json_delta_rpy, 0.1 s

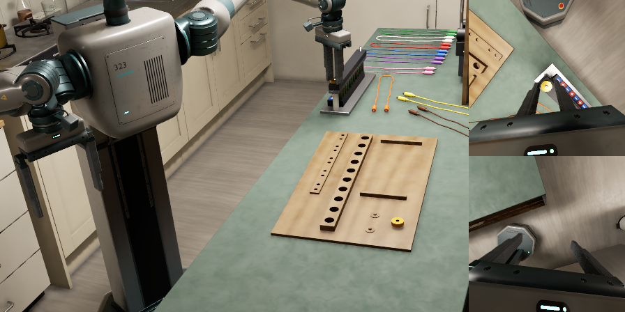R 456 -392 268, 0 0 -100, 0 -100 0, 128. L 195 658 125, 0 0 -100, -99 14 0, 39. Base. Camera 1668 -799 960, -73 50 -47, 61 78 -11

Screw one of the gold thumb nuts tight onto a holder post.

{}
